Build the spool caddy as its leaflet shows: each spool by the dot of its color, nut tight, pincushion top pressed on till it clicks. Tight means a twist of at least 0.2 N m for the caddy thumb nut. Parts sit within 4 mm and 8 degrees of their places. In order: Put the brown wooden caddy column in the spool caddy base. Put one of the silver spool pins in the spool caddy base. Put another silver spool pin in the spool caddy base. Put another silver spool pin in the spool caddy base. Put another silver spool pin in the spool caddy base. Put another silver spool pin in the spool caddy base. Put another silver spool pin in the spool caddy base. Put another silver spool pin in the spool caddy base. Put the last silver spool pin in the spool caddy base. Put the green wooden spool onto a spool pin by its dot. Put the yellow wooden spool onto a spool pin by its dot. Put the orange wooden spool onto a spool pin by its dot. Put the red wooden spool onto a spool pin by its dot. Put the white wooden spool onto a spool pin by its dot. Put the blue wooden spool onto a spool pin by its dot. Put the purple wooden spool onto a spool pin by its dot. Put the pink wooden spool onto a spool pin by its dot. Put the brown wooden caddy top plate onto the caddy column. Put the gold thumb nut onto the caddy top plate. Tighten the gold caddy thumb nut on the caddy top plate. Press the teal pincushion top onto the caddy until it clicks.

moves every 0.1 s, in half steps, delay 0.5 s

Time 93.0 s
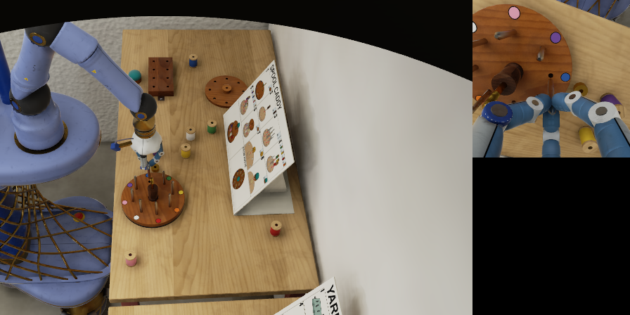C551 R457848521500600500513500599002t500492646i508505647m491505646e403725527

R502518499
R499516498
R498514501
R500516500
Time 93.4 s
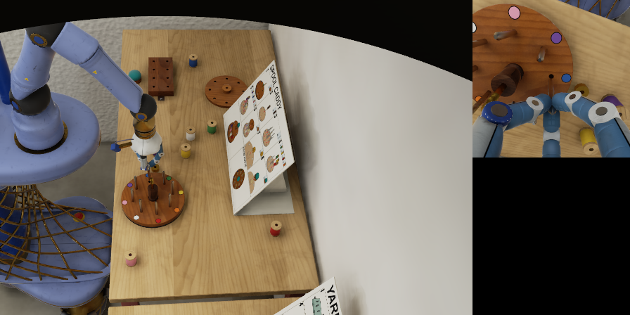C551 R458849521500600500513500599002t500492646i508505647m492505646e403725526

R500516500
R500512500
R500506500
R500502500
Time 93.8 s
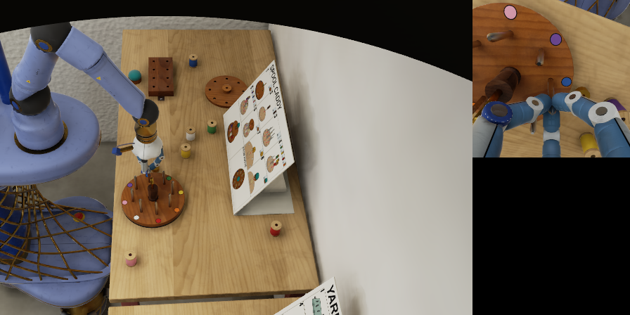C551 R458852521498600502513498599002t500492646i508505647m492505646e406727524

hold
hold
R500502500t500507496i488495493m511495494
R500504500t500502499i496498498m504498498
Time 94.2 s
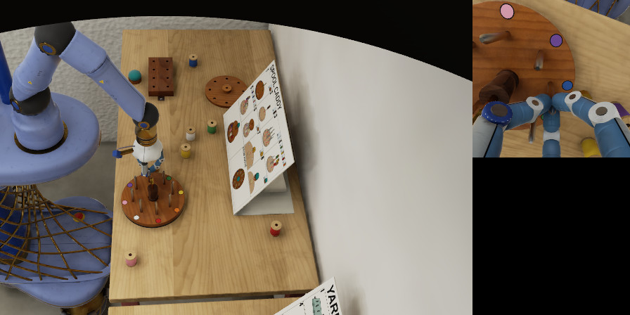C551 R458855521498600502513498599002t500492646i508505647m492505646e409729523

R500504500t500499500i501500500m499500500
Rt500499500i501501500m499501500
Rt500498500i501501500m499501500
Rt500498500i502501500m498501500
Rt500495500i504502500m496502500
R500496500
